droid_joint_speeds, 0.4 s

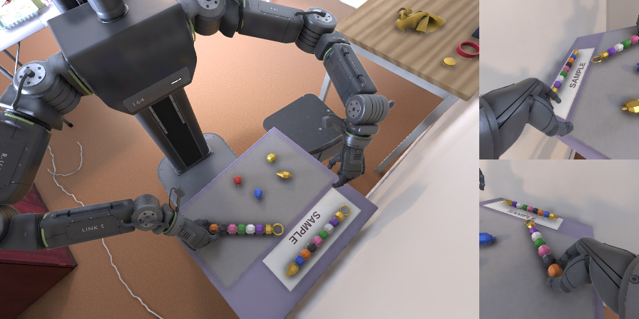R joints 79 52 -110 119 26 -38 104, 474 -87 17, -4 46 -89, 100 8 0, 13, tips 14 20 104, 13 54 105, 6 38 53, -9 36 47, -18 35 43. L joints 56 58 -59 87 90 -59 -6, 559 268 68, -17 -18 -97, -86 51 5, 26, tips 13 -12 105, 13 -66 106, 5 -37 62, -9 -34 55, -18 -33 50. Torso joints 658. Base. Camera 660 -50 711, -42 19 -89, 57 82 -9

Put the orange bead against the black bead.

[-0.01, -0.02, 0.00, -0.01, 0.00, 0.00, 0.00, 0.81, -0.003, -0.041, 0.010, -0.004, 0.039, 0.010, 0.000, 0.000, 0.000, 0.000, 0.000, 0.000, 0.000, 0.000, 0.000, 0.00, 0.00, 0.00, 0.00, 0.00, 0.00, 0.00, 0.67, 0.000, 0.000, 0.000, 0.000, 0.000, 0.000, 0.000, 0.000, 0.000, 0.000, 0.000, 0.000, 0.000, 0.000, 0.000, 0.000, 0.000, 0.000, 0.000]
